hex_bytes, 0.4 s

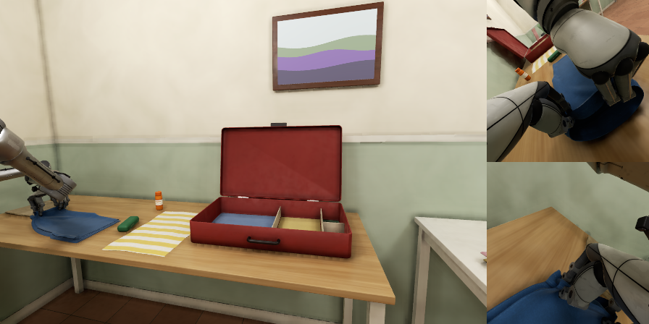R -1138 456 1374, 0 100 0, -96 0 29, 1, tips 16 33 134, 25 49 134, 4 51 135, -11 52 131. L -1104 457 1488, 0 100 0, -96 0 29, 1, tips 19 -51 132, 24 -68 135, 6 -67 135, -12 -63 131. Base. Camera 509, 0 14 99, 100 2 0

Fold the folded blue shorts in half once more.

7F088E74E800800800FFF8008008008008008008008008008008008007F7894748800800800FFF800800800800800800800800800800800800800800800
